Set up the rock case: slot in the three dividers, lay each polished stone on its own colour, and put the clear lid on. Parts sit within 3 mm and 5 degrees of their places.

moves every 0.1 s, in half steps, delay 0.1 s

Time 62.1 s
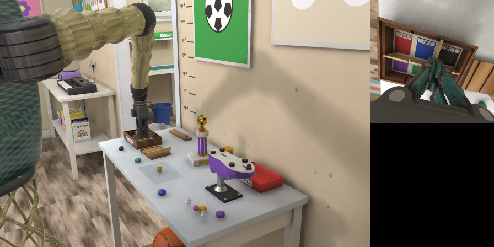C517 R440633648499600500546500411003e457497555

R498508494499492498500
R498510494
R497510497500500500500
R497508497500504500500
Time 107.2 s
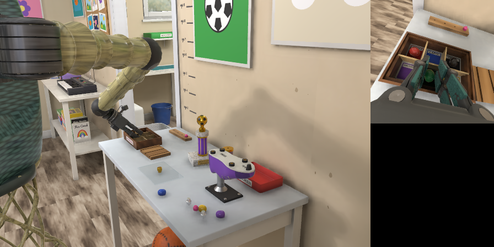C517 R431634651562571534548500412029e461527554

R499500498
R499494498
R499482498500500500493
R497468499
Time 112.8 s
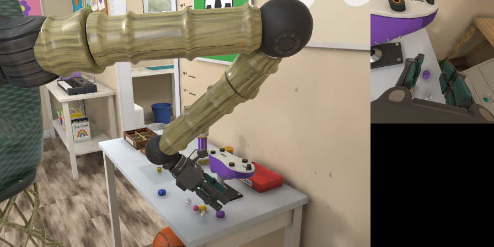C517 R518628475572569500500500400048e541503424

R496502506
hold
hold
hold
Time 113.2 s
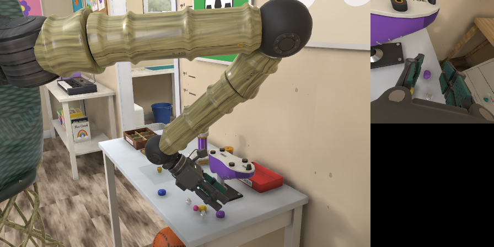C517 R518628476572569500500500400048e541503425

hold
hold
hold
hold
R504510505
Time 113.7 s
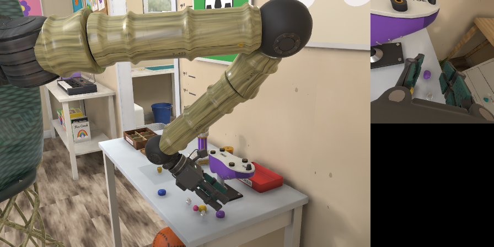C517 R518628476572569500500500400048e541503425

R509520507
R509530507
R506536504
R503530503
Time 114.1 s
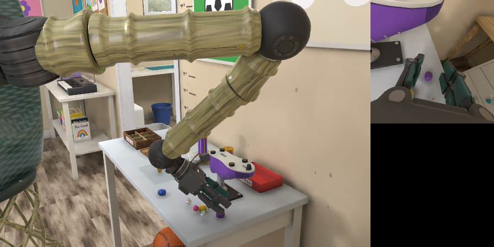C517 R520633477572569500500500400048e541505428

R499518503
R498510501
R498504501
hold
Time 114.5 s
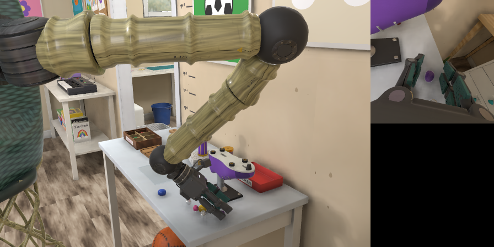C517 R521636477572569500500500400048e541507431

hold
R498500501500500500460
R498500501500500500460
R496502502500500500460
R496502502500500500468
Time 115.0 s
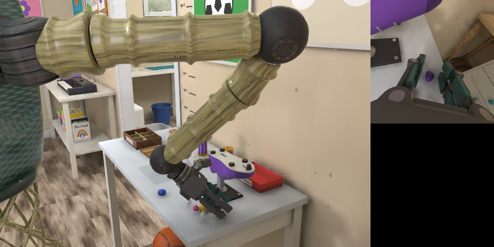C517 R521636477572569500500500400032e541507430

hold
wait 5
R500502500
hold
hold
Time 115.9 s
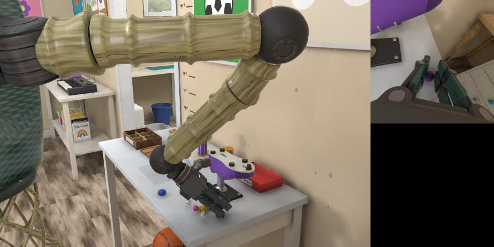C517 R521636477572569500500500400021e541507430

hold
R498492501
R495478504
R479460518500498500500
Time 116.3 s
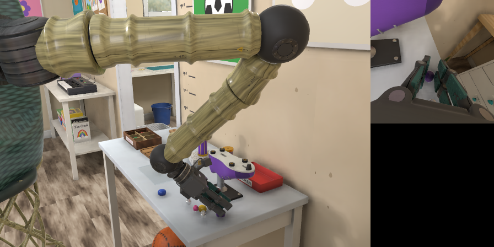C517 R521635477572569500500500400021e541506429

R461450536500496500500e498476496
R443452555499492498500
R429460569499486498500
R424470576500482500500
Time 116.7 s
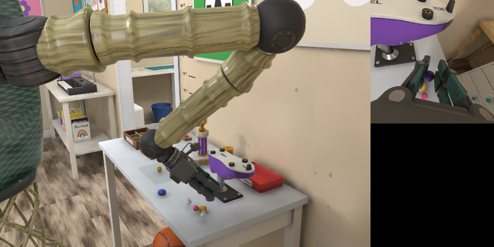C517 R511624485572569504505500400021e541502436

R424478576500480500500
R423482579500478500500e488496579
R423484580501478502500e482490580
R424486582501480502500e480494571
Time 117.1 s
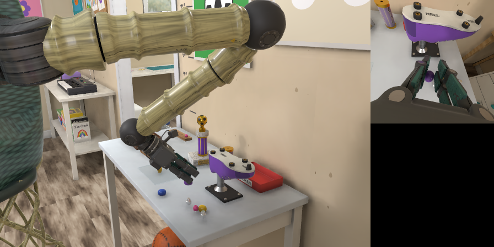C517 R495619502571569515521500402021e538502461

R425488584500480500500e481496567
R428492585500478500500e477496564
R430494586500478500500e477494558
R431494588501480502500e472490556
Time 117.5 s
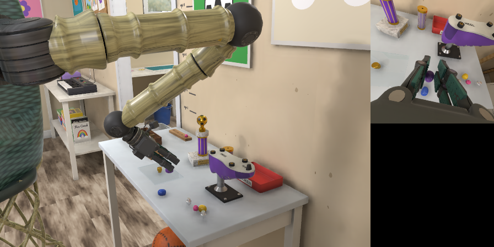C517 R479616521567569526536499407021e530502485

R432494590501480502500
R436496590500478500500
R438498589500478500500
R440498593501480502500
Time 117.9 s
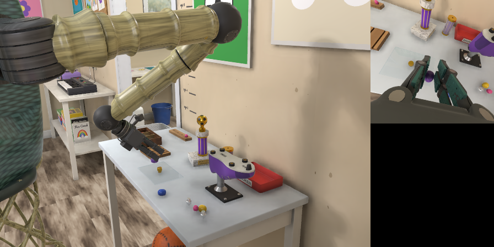C517 R464615541562570536551499414021e520501505

R442498594501480502500
R445500595500478500500e475482528
R446502597500478500500e478484525
R448502598501478502500e478484520
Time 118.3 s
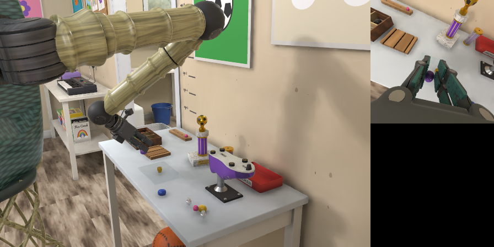C517 R452615562556570545563499423021e509500518

R453502598501478502500
R457502599501478502500
R458504600501478502500
R460504600500478500500
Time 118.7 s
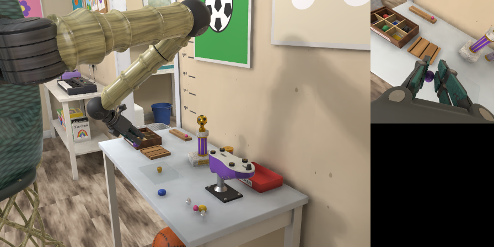C517 R441615584547570553575500434021e500498528

R465504597502480499500
R470504598503480501500
R472504597501478502500
R475504595501478502500e480498515
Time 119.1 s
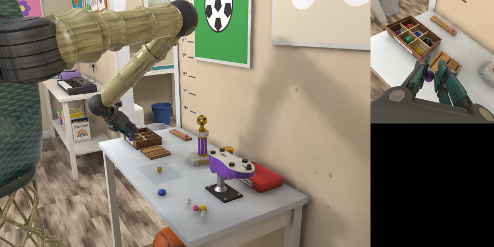C517 R433617609539571559584499446021e492497535

R478502592503478501500
R481502593503478501500
R480508600501478502500
R479516604500478500500
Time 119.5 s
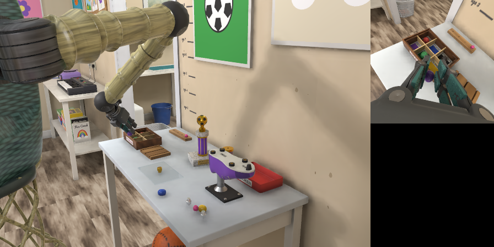C517 R428619630528571565592500460021e486498540

R479520604500478500500
R485520598500482500500e458530529
R493518586503488501500e454536530
R498518566503492501500e464536522
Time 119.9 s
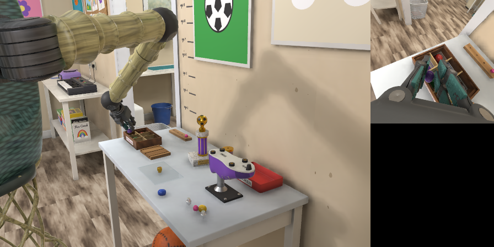C517 R424623654519571568596500474021e477502546

R501520548e472538516
R503514532500498500500
R501512517
R502506506
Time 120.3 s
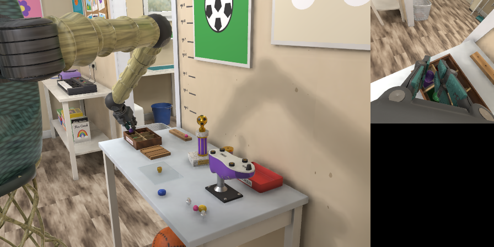C517 R424626664516571569597500477021e471507550

hold
hold
hold
hold
hold
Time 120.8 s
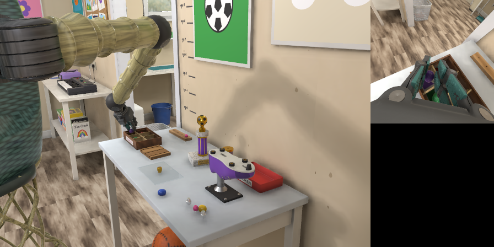C517 R424627664516571569597500477021e470508550

hold
R499500494
hold
hold
R497500499
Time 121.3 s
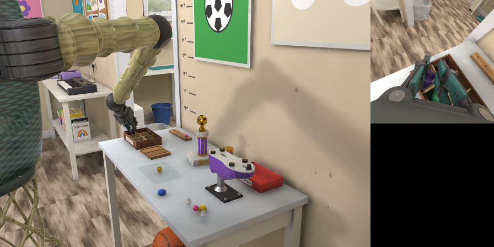C517 R424627664516571569597500477021e471508550

hold
hold
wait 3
R497512497
R496522495
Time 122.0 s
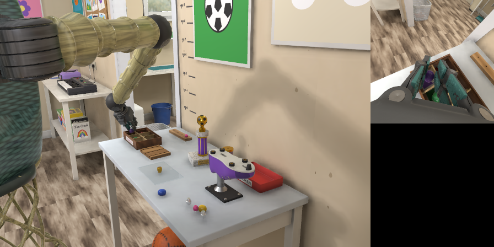C517 R424627664516571569597500477021e471508550

R498526496
R499524498
R498516496
R498506496
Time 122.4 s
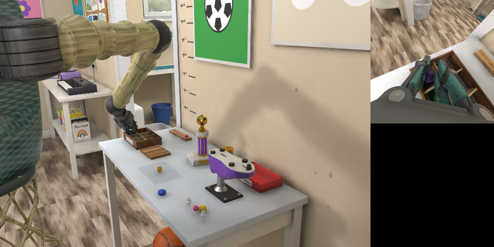C517 R424632664516571569597500477021e470512550

hold
hold
R499500498500500500510
R497500499500500500503
R497500499
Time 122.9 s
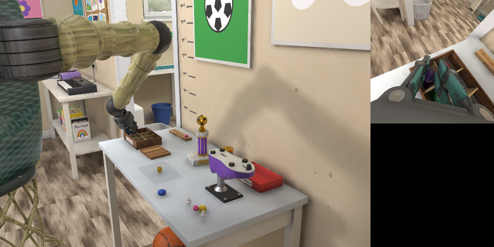C517 R424632664516571569597500477028e470512550

hold
R499494498
R499484498
R499474498
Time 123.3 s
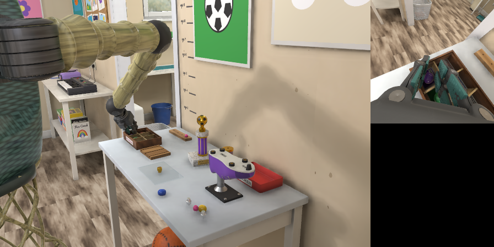C517 R424631664516571569597500477024e470512550

R497468499
R497476499
R497490499
hold
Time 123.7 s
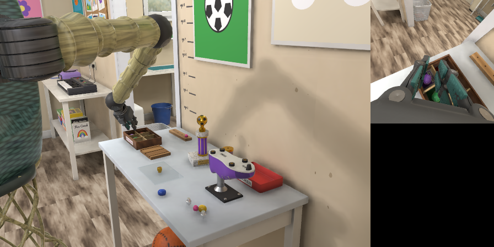C517 R424626664516571569597500477024e471507549

hold
hold
hold
hold
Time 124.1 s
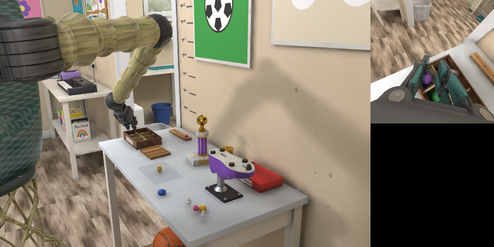C517 R424626664516571569597500477024e471507549

hold
hold
hold
hold
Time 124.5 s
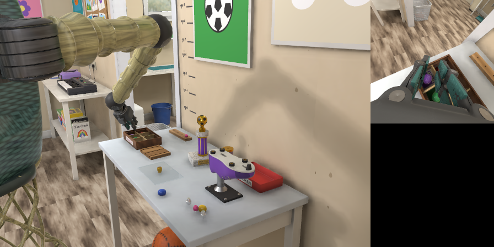C517 R424626664516571569597500477024e471507549

hold
hold
hold
R502492490500500500515
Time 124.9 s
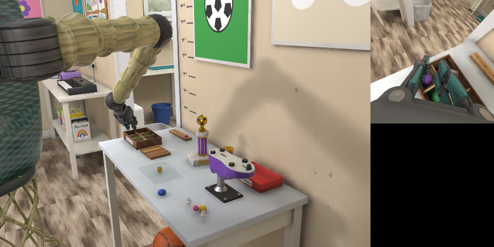C517 R424626664516571569597500477024e471507549

R507484480500502500500
R517478458500504500500
R529480435499506498500
R539482418497510499500e543476473
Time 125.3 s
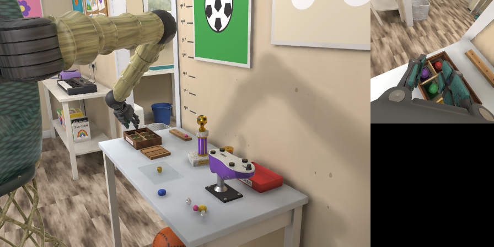C517 R427622657518571568597500475039e475504547

R544488405496516502500e549474466
R545490401494518502500
R546494400494520501500
R548496399494520501500
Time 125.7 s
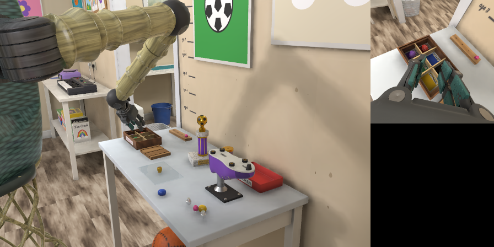C517 R436619637524573564593501464039e487497539

R546498400496520502500
R546500398496520502500
R546500398494518501500
R546500400494518501500e541492459
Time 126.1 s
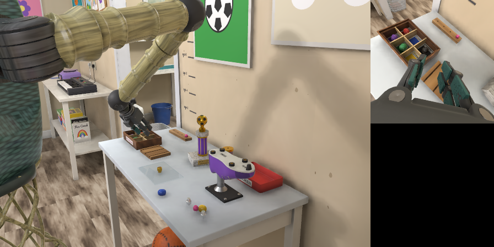C517 R447618614532575558587501451039e499494529

R546500400494520502500e540494457
R546502398494520502500e546498450
R546502398496520502500e542502452
R546502398496520502500
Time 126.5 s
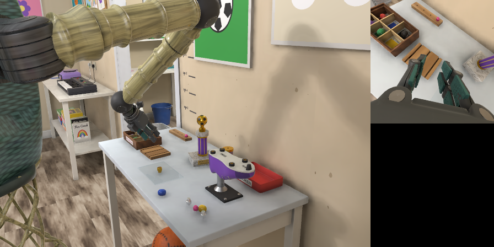C517 R457618592538578550580501439039e509491517

R548504397494520502500
R546504398494518502500
R546504398496518502500
R546506398496520502500
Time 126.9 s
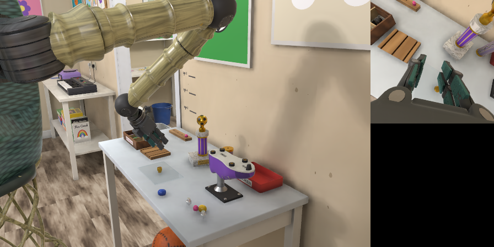C517 R467618570542580543571501429039e519491503

R546506400496520502500
R545506401494520502500
R542508404494518502500
R541508407496518502500e537506408
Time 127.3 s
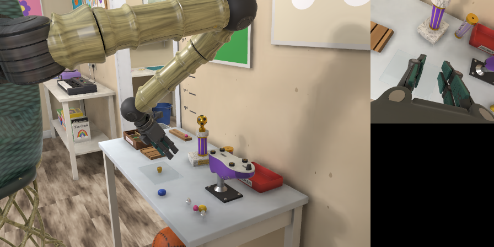C517 R478618547546582535560501420039e529492486

R538508410496520502500e540506394
R535508413494520502500e537506382
R535510409494518502500
R541510402497518503500
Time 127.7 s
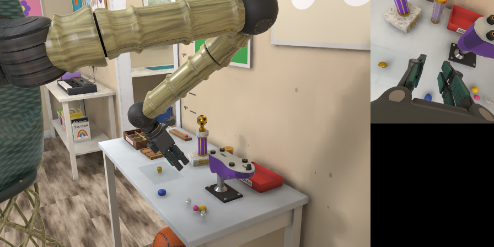C517 R488620526548584526548500412039e535494469

R546510398497520503500
R547514395497520503500
R543514401499518503500
R536516411499516503500
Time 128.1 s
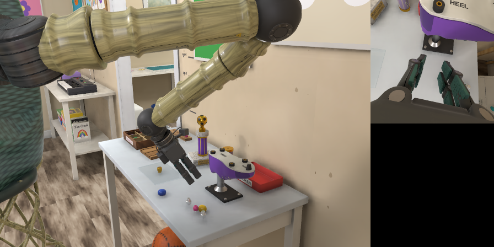C517 R498623503548586518535501406039e540496441

R532518421496512502500
R525520437498508501500
R520522455
R511520474497502499500
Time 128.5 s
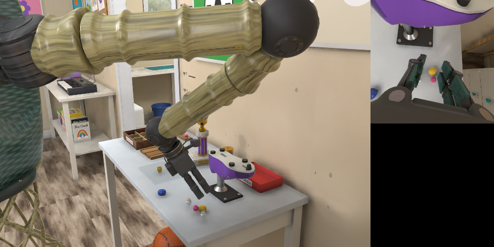C517 R505626487548587514527501404039e539502413

R502514490497502499500
hold
R499504503
hold
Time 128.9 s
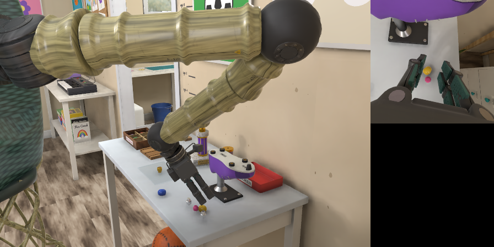C517 R506628484548587513527500404039e538504408

hold
hold
hold
R497500503
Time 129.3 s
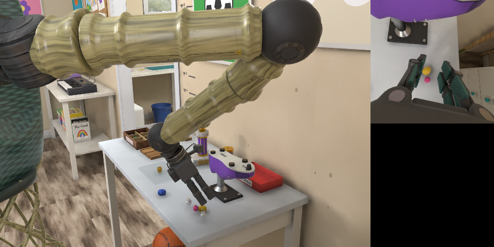C517 R506629484548587513527500404039e538504408

hold
R496502506
R495502509
hold
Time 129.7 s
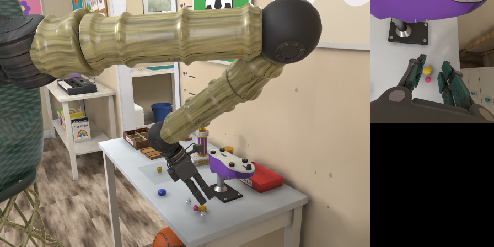C517 R506629485548587513527500404039e539504409

hold
hold
hold
hold
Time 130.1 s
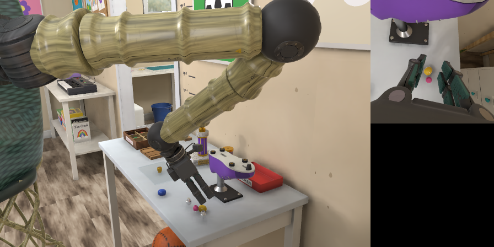C517 R506628485548587513527500404039e539503410

hold
R504512505
R509522507
R512532508
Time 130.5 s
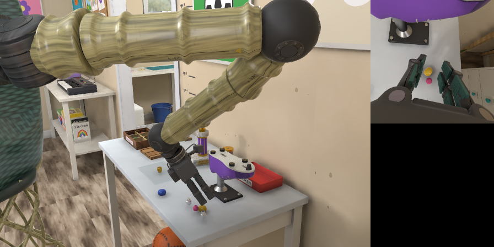C517 R507630485548587513527500404039e539504410

R509538507
R504530505
R499520503
hold
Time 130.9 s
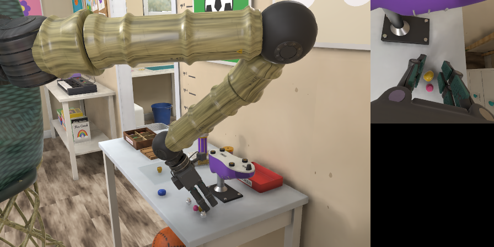C517 R509637486548587513526500404039e540505416

hold
R499502503
hold
hold
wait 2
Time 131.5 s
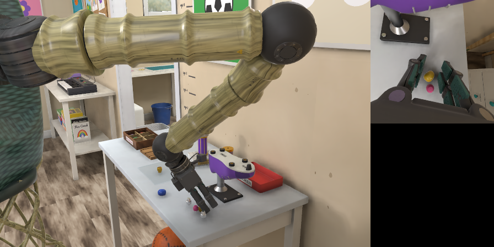C517 R509637487548587513527500404039e540505418

R497502499
hold
hold
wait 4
R498500501500500500461
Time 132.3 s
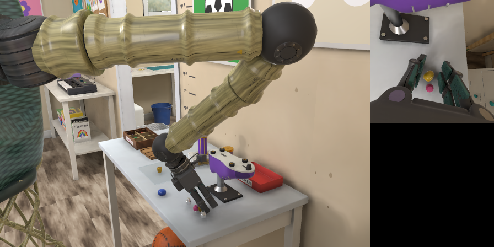C517 R509638486548587513527500404039e540506417

hold
hold
hold
hold
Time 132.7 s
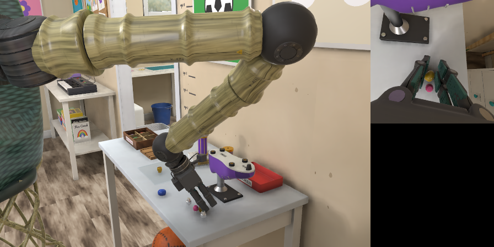C517 R509637486548587513527500404023e540505417

R499502503
hold
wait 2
R497490503
R493478509
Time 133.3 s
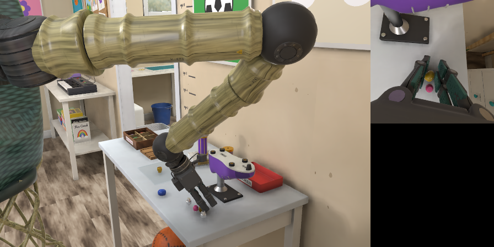C517 R509637486548587513527500404022e540505417

R482470529e498488494
R472464556501500497500e503480538
R463464581501498497500e502478575
R456468597501496497500
